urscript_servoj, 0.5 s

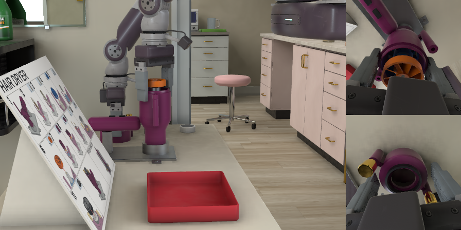R joints -1 84 12 47 0 37 1, 567 -183 33, 1 0 -100, 0 -100 0, 94. L joints -27 46 31 72 0 31 -18, 462 -15 158, 0 0 -100, -71 -71 0, 79. Torso joints 823. Base. Camera 499 1253 361, -6 -98 -20, -100 7 0
servoj([-0.0134, 1.4626, 0.2058, 0.8263, -0.0006, 0.6387, 0.0143]) # right
rq_move(1) # right
servoj([-0.4694, 0.8091, 0.5409, 1.2481, 0.0014, 0.5366, -0.3161]) # left
rq_move(41) # left
set_torso([0.823])
set_base([0.000, 0.000, 0.0000])

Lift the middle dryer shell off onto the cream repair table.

servoj([-0.0135, 1.4619, 0.2063, 0.8273, -0.0005, 0.6378, 0.0146]) # right
servoj([-0.4687, 0.7255, 0.5289, 1.2947, 0.0013, 0.5858, -0.3167]) # left
rq_move(68) # left
set_base([0.000, 0.000, 0.0002])
